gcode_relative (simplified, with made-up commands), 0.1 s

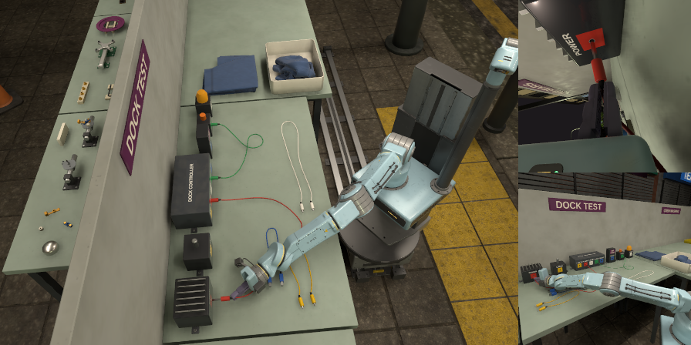R 948 72 44, 99 4 -12, -12 0 -99, 5. Base. Camera 1163 558 1297, -37 -52 -77, -78 62 -5

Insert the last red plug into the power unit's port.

G91 G1 X1.0 Y-1.6 Z-0.1 A0.0 B0.0 C0.0 S0.0
